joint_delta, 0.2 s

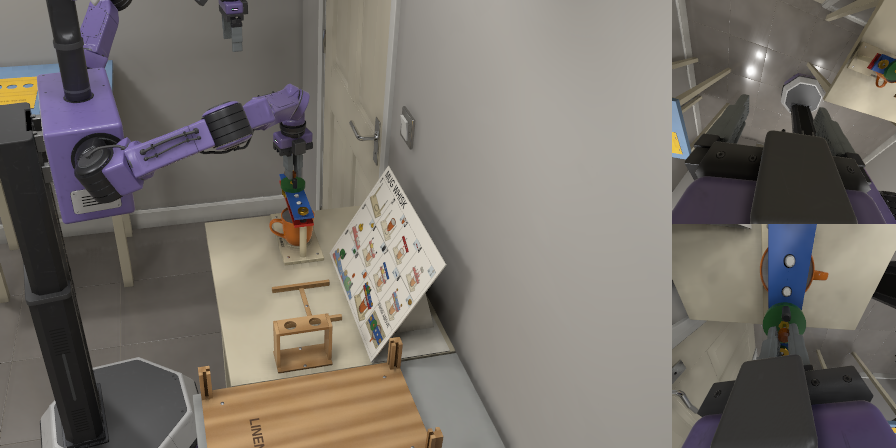R joints 115 16 58 79 -35 -86 158, 559 -66 193, 0 0 -100, -99 -14 0, 16. L joints 151 44 46 84 -8 -124 69, 500 309 433, 0 0 -100, 0 -100 0, 94. Torso joints 826. Base. Camera 35 -1701 1227, 30 76 -57, 93 -35 3

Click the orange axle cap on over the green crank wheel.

R492496496497493511496484 L500500500500500500499500 B500500500
